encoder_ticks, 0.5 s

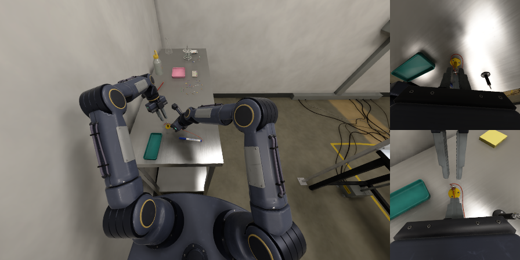R joints -30 62 4 79 20 17 -59, 536 219 883, 25 63 -74, 93 -37 0, 0. L joints 9 47 -3 60 -3 82 50, 560 275 919, -18 -29 -94, 85 -53 0, 17. Torso joints 487. Camera 49 12 1494, 61 8 -79, 14 -99 0
1710,2758,2097,2946,2277,2236,1380,0,2150,2587,2018,2735,2017,2981,2612,17,487

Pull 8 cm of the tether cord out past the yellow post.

1721,2696,2062,3031,2252,2265,1384,0,2092,2520,1991,2719,1964,3013,2644,33,487
